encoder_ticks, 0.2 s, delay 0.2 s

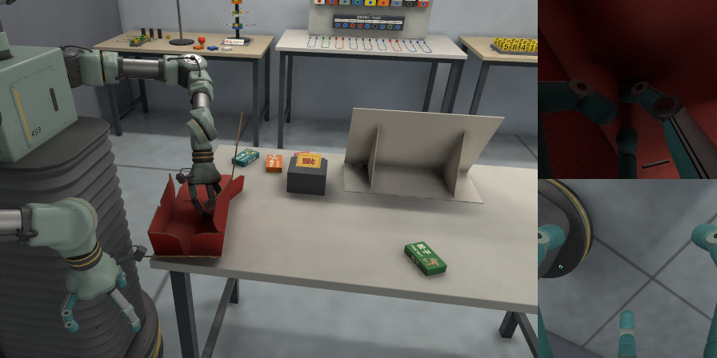R joints 105 69 -125 114 -111 73 -73, 415 -357 827, 5 12 -99, 11 -99 -12, 123, tips 0 -68 147, 61 35 147, -61 35 147. L joints 86 29 -108 102 -114 56 -114, 497 36 796, 11 -38 -92, -99 -11 -7, 10, tips 0 -2 145, 16 -9 108, -17 -10 109. Torso joints 315. Base. Camera 808 -880 1469, -12 86 -50, 99 15 1
3242,2828,629,3350,789,2876,1218,123,0,-68,147,61,35,147,-61,35,147,3023,2383,825,3211,752,2690,746,10,0,-2,145,16,-9,108,-17,-10,109,315,0,0,2048

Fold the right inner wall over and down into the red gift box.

3214,2870,653,3355,802,2776,1184,97,0,-60,146,44,26,146,-46,26,147,3007,2375,819,3200,756,2688,745,29,0,30,156,16,-9,109,-16,-9,109,315,0,0,2048
